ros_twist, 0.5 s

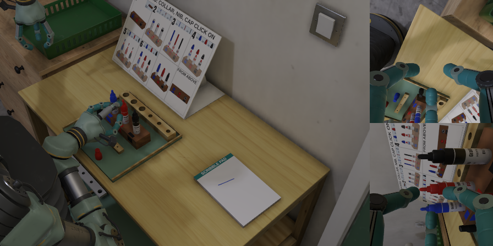R 486 81 126, 96 25 -13, -23 44 -87, 39, tips 0 -27 146, 23 13 146, -24 14 146. L 436 406 219, 0 0 -100, 51 86 0, 40, tips 0 28 147, 24 -14 146, -24 -14 147. Base. Camera -2 -765 1065, 47 51 -72, 74 -67 1

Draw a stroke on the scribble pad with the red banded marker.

right_twist: {linear: {x: 0.002, y: -0.010, z: 0.000}, angular: {x: 0.02, y: -0.01, z: 0.00}}
right_gripper: {position: 0.039}
right_thumb: {thumb_x: 0.000, thumb_y: 0.000, thumb_z: 0.000}
right_index: {index_x: 0.000, index_y: 0.000, index_z: 0.000}
right_middle: {middle_x: 0.000, middle_y: 0.000, middle_z: 0.000}
left_twist: {linear: {x: 0.000, y: 0.001, z: 0.000}, angular: {x: 0.00, y: 0.00, z: 0.00}}
left_gripper: {position: 0.040}
left_thumb: {thumb_x: 0.000, thumb_y: 0.000, thumb_z: 0.000}
left_index: {index_x: 0.000, index_y: 0.000, index_z: 0.000}
left_middle: {middle_x: 0.000, middle_y: 0.000, middle_z: 0.000}
cmd_vel: {linear: {x: 0.000, y: 0.000}, angular: {z: 0.000}}
